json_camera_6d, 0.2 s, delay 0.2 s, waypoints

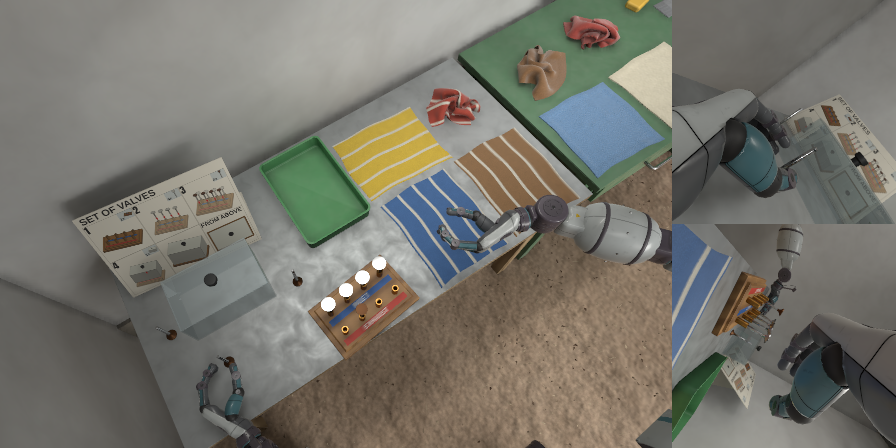R 303 -4 1188, -89 -38 24, -44 82 -35, 41, tips 21 27 153, 30 88 155, 6 89 154. L -301 390 1175, -4 -88 48, 100 -7 -4, 34, tips 21 -31 153, 30 -85 154, 6 -85 155. Base. Camera 1268, -6 -42 -91
{"right": {"position": [0.303, -0.004, 1.188], "rotation": [0.068, 0.424, 0.903, -0.445, 0.823, -0.353], "gripper": 0.041, "thumb": [0.021, 0.027, 0.153], "index": [0.030, 0.088, 0.155], "middle": [0.006, 0.089, 0.154]}, "left": {"position": [-0.301, 0.390, 1.175], "rotation": [-0.070, -0.475, -0.877, 0.997, -0.072, -0.040], "gripper": 0.034, "thumb": [0.021, -0.031, 0.153], "index": [0.030, -0.085, 0.154], "middle": [0.006, -0.085, 0.155]}, "base": [0.000, 0.000, 0.000]}

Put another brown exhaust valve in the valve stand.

{"right": {"position": [0.303, -0.005, 1.187], "rotation": [0.067, 0.424, 0.903, -0.444, 0.823, -0.353], "gripper": 0.041, "thumb": [0.021, 0.027, 0.153], "index": [0.030, 0.089, 0.154], "middle": [0.006, 0.089, 0.154]}, "left": {"position": [-0.302, 0.386, 1.180], "rotation": [-0.068, -0.476, -0.877, 0.997, -0.075, -0.037], "gripper": 0.034, "thumb": [0.021, -0.033, 0.153], "index": [0.030, -0.083, 0.154], "middle": [0.006, -0.083, 0.155]}, "base": [0.000, 0.000, 0.000]}
